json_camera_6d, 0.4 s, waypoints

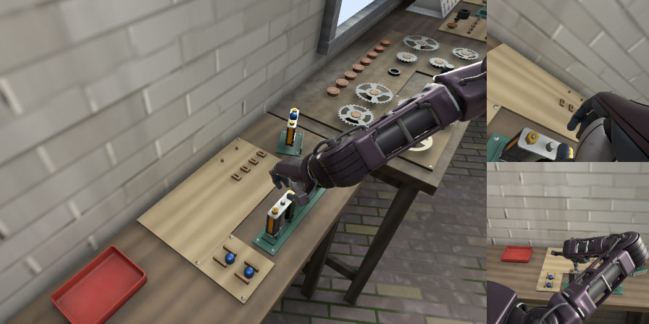R 87 67 710, -4 68 73, -59 -61 53, 10, tips 14 23 90, 14 56 92, 5 36 62, -9 34 55, -18 33 50. Base. Camera 1536, 1 -71 -70
{"arm": {"position": [0.087, 0.067, 0.710], "rotation": [-0.809, 0.410, -0.421, -0.586, -0.611, 0.533], "gripper": 0.010, "thumb": [0.014, 0.023, 0.090], "index": [0.014, 0.056, 0.092], "middle": [0.005, 0.036, 0.062], "ring": [-0.009, 0.034, 0.055], "little": [-0.018, 0.033, 0.050]}, "base": [0.000, 0.000, 0.000]}

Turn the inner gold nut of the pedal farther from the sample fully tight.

{"arm": {"position": [0.101, 0.056, 0.729], "rotation": [-0.383, 0.644, -0.662, -0.921, -0.318, 0.224], "gripper": 0.011, "thumb": [0.014, 0.023, 0.091], "index": [0.014, 0.057, 0.091], "middle": [0.005, 0.036, 0.062], "ring": [-0.009, 0.035, 0.055], "little": [-0.017, 0.033, 0.049]}, "base": [0.000, 0.000, 0.000]}
